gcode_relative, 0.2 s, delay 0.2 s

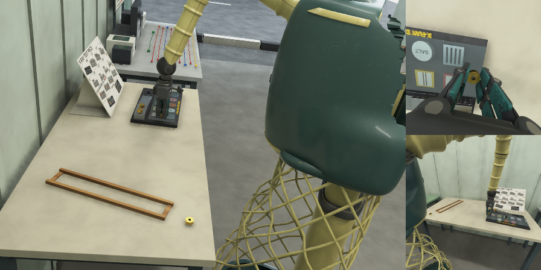R 709 -175 60, 0 0 -100, -30 95 0, 23. Base. Camera -65 1193 835, 33 -81 -48, -89 -44 13

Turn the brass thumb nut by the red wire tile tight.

G91 G1 X0.0 Y0.0 Z0.0 A0.1 B0.0 C-14.7 S15.1
